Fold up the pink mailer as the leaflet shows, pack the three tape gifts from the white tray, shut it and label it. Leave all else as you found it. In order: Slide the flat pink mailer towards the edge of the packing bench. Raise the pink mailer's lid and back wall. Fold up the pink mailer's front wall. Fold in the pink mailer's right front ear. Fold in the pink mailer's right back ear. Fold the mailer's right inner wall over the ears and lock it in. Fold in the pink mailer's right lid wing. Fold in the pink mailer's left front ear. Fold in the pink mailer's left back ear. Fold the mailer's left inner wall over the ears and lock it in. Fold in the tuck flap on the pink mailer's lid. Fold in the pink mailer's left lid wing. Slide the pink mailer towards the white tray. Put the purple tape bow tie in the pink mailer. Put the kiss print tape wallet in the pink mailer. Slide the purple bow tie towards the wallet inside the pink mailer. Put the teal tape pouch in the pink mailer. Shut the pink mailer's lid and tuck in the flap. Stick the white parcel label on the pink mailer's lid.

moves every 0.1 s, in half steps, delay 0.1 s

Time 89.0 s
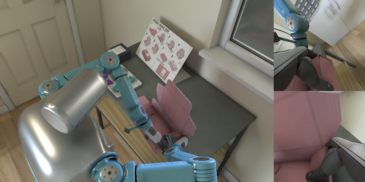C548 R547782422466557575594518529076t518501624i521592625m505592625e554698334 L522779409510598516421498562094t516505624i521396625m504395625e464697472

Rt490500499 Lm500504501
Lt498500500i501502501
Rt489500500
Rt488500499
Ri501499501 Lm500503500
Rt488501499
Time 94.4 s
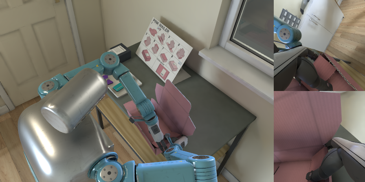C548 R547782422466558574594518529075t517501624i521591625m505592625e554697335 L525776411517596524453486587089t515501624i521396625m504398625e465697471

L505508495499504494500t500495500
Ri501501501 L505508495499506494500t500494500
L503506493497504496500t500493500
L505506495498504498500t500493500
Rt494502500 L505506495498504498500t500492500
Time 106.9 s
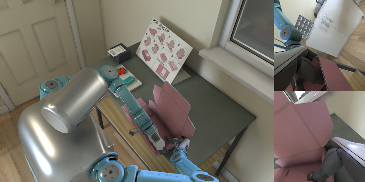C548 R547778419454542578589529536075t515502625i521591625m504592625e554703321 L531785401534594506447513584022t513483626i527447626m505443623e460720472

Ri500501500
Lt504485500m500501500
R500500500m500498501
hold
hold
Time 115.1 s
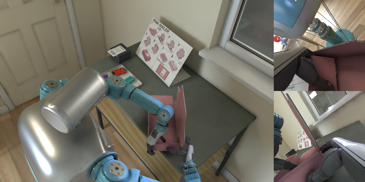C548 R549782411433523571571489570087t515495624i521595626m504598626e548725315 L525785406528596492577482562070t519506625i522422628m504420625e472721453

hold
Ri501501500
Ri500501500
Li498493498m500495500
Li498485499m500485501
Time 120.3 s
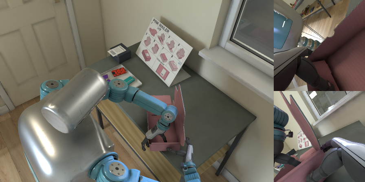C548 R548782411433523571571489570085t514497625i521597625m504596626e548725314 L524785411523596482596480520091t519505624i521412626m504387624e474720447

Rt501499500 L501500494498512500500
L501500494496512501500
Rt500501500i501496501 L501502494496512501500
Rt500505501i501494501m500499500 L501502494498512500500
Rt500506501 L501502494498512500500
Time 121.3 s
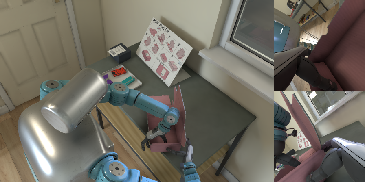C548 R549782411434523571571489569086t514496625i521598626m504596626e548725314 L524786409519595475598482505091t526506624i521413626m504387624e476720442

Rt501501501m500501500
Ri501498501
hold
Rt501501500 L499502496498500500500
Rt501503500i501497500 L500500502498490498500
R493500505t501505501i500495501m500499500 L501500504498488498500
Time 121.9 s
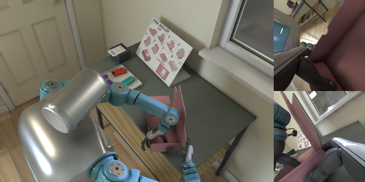C548 R549782411434523571571489570088t514495625i521598625m504597626e548725314 L524786409519595475598482506091t526506624i521413626m504387624e476720442

R490500503i500496501 L502500502500494500500t493500500i500503500
R490500502t501503501m500500499
R488500500t501501500i500496501m500501500 L504500497t496500500
R488500502 L504500499t497500500
hold
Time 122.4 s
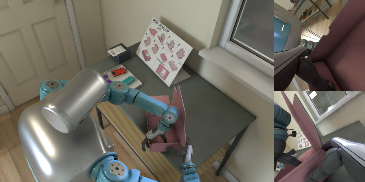C548 R548782411434523571571489570086t514497625i521599625m504597625e548725313 L524786409521595476597482513091t521505624i522412626m504387624e475721444

hold
Ri501494501 L502500502500494500500
L503498504502486500500
L501498508502482500500
L503498506502484500500
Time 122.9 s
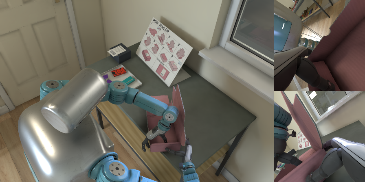C548 R547782411434523571571489570088t514496625i521600625m504598626e548725313 L524786410522595477597481518091t520504625i522411626m504387624e475721445

Rt501500500i501495501 L503498506502490500500t500501500
L505498503t501500500
L506498501500498500500
Ri500495501 L506500501t500499500
L504500501
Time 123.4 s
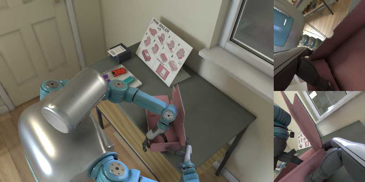C548 R547782411434523571571489570089t515496625i521600625m504598626e548725313 L525785411524595480595481525092t520505625i522409626m504387624e474721447

Ri500496501
Rt501500500
hold
Ri500495501
L504500499500504500500
L504500497500510500500
L503500495498512498500
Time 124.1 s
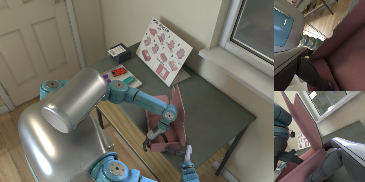C548 R547782411434523571571489570090t515495624i521601625m504598626e548725313 L525785410523595479595482524091t520504624i522409626m504387624e474721446

L503500493498512498500
L501502496500512498500
Rt500501500 L501502494500512498500
R494502503500498500500 L503500493498512500500
R495500505500496500500 L503500493498512500500
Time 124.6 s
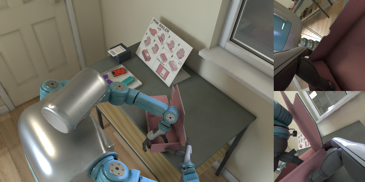C548 R547782411434523571571489570090t515495624i521600625m504598626e548725313 L525786409522595476597481515091t522504624i522409626m504387624e475721443

R495500505i500496501 L503502493500512498500
R495502505500496500500t501501501 L503502493500510498500
R495502507500496500500 L503502493498512498500
R495502507500496500500 L503502493498512498500
Rt501503501i500495501
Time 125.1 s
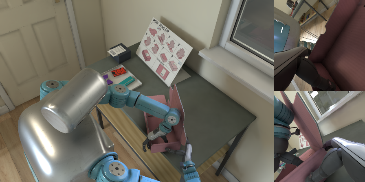C548 R547782412432523569569489572090t514494624i521600625m504598626e548725315 L525786407519594472598482505091t523504624i521409625m504387624e476720439

Rt501506501i500493501m500498500 L501500496
Rt501507501i500492501
Rt501507501
Rt501506501i500494501
Rt501505501i500495501m500499500 L503502493
Rt501503501 L503502491
Ri500496501m500500499 L502502490
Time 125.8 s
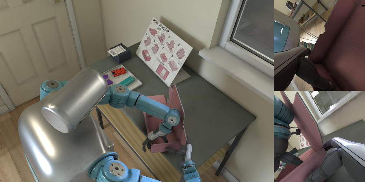C548 R547782412431523569568489572089t515494624i521599625m504597626e548725315 L525786407519594472598482504092t524505624i521409625m504387624e477720438

Rt501503501 L502502490
Rt501503501m500501500 L502504490
L503508491
L503508491
Rt502505501m500499500 L503508491
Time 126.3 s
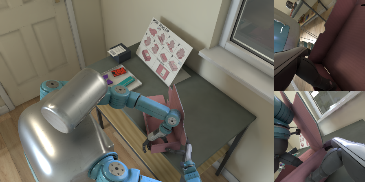C548 R547782412431523568568489572091t514493624i521599625m504598625e548725315 L525786406519594472598481504092t525505624i522409625m504387624e477721438

Rt502506501i499494501m500498500 L503508493
Rt502507501
Rt502506501
Rt502505501i500495501
Rt502503501i500496501m500501500
L501506496500500498500
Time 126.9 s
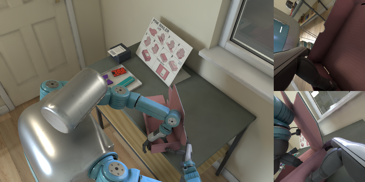C548 R547782412431523568568489572090t515494624i521599625m504597625e548725315 L526787406519594472598481504092t526505624i521409625m504387624e477721437

L502506498500498498500
Rt501503501 L502506500500496500500
L502506500498494500500e500496502
Rt501504501m500499500 L502506502500492498500
Rt502505501i500495501 L501502506502488498500
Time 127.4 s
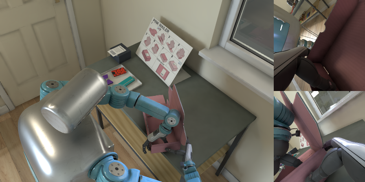C548 R547782412431523569568489572090t515493624i521599625m504598625e548725315 L526787406520594473598482509092t523505624i522410625m504387624e476721439

Rt502506501 L501502508502484500500t498499500
L501500506502484500500
Rt502504501
Rt501503501
Rt501502500i500496500 L502502502
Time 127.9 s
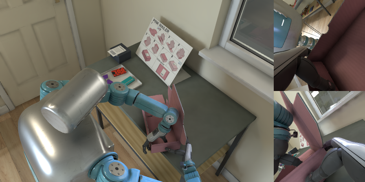C548 R547782412431523568568489572089t515494625i521599625m504597625e548725316 L525787407523595477596481519091t521505624i522410625m504387624e475721443

Ri500496501
R496500503500500502500
R498498502497498509500
R500498502492496515500t501501501m500501500
R500496502491496518500
R500496502491496520500i500497500
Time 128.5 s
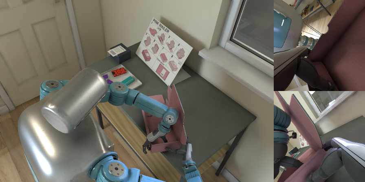C548 R547781412428520567567496574090t514494624i521599625m504598625e549724317 L525787408523594477596481519091t521505624i521410626m504387624e475721443

R500496502491494520500t502502500i499496500m500499500
R500496502489494520500t502505501i499495501m500498500
R502496502489494520500m500497500
R502498502489494522500t501503500m500498500
R503498504489494522500t501501500i500497500
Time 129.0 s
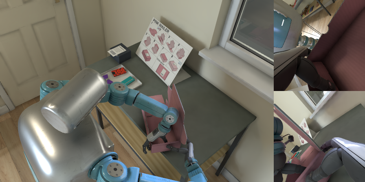C548 R548780412422512562563514576087t515496625i521597625m504598625e551720320 L525787407523594477596481520091t522505624i521410626m504387624e475721443

R501498504489494522500i500498500m500499500
R500498502489494520500t501500500i500499500
R502498502491494520500t501499500
R503498504489496522500t500499500
R501498504489498522500i500502500m499499501
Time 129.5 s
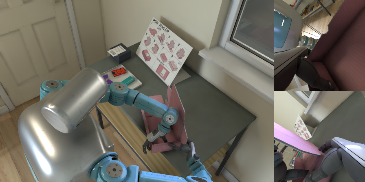C548 R549778413419503558556532577087t516496625i521596625m505599625e552718325 L525787407523595477596481520091t522505624i521411626m504387624e475721443

R501500504489500520500
R499502504489502520500m499498501
R497502507488506516500
R493502505489510510500m498497501
R490500503492512503500
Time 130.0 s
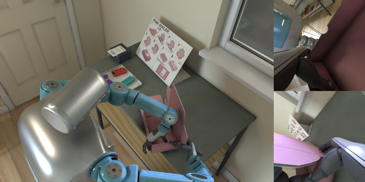C548 R550778414420496560552546572089t515495625i521598625m505600625e552716327 L525787407523594477596481520091t522505624i521410626m504387624e475721443

R488502502495512497500m498496501e497500468
R490502502497508496500
Rm498496500
Rm498495500
hold
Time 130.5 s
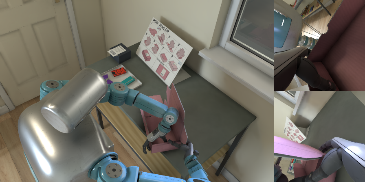C548 R549778415426499567558548565089t515495625i521598625m504600625e552716321 L525787407523594477596481520091t522505624i521410626m504387624e475721443

hold
Rm498495500 L504500499500504498500
L504500497500508498500
Rm499494500 L504500497500510498500
L504500497500510500500
L504500497500512500500
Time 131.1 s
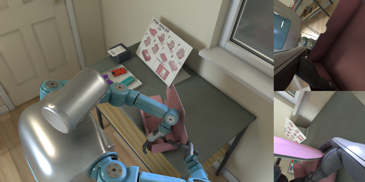C548 R549778415426499567559548565089t515495625i521598625m504599625e552716321 L526787407522594475597481515091t523504624i521410625m504387624e476721442

L504500497500512498500
L504498497500512498500
Rm499495501 L504498497500512498500
hold
Lt493500500i501505500
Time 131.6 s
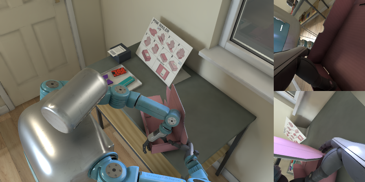C548 R549778415426499567559548565088t515495625i521598625m504598625e552716321 L526787406520594473598481507091t527504624i521410625m504387624e477720438

hold
hold
R494502501497494496500
R494502501497490490500
R492500501494488489500
R492502501494488489500
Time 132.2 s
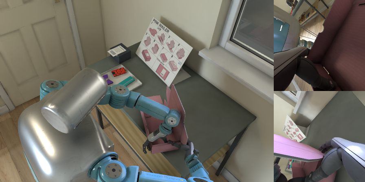C548 R549778415424504565559546566088t515495625i521598625m504598625e552715322 L526787406520594473598481507091t526504624i521409625m504387624e477720438

R492502501498490488500m499496501
R490504500502494490500
R490506500502496490500
R490506500502496488500
R490508498502494488500
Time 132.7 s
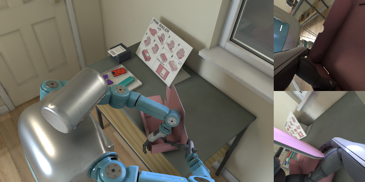C548 R548778415422513561561540569088t518495625i521598625m504598626e553713322 L526787406520594473598481507091t526504624i521409625m504387624e477720438

R490508498502494488500t496500499m499497500
R490508498504496487500t494501499
R490510498504496487500t491501499
Rt489501500m500498500
Rt486501500
